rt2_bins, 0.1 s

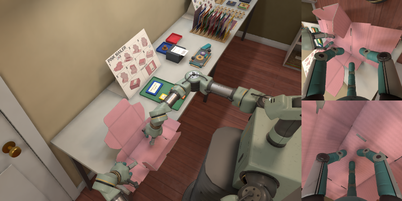R 532 -53 20, 17 -1 -99, -98 10 -17, 31, tips 0 -23 147, 21 11 147, -20 12 147. L 550 172 75, -5 -69 -72, -39 68 -62, 45, tips 0 30 147, 26 -15 147, -26 -15 147. Base. Camera 270 568 1105, 26 -61 -75, -92 -39 0

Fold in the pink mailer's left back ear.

0 128 128 128 128 128 128 167 128 128 128 128 128 128 128 128 128 138 128 125 130 138 138 176 128 128 128 128 128 128 128 128 128 128 128 128
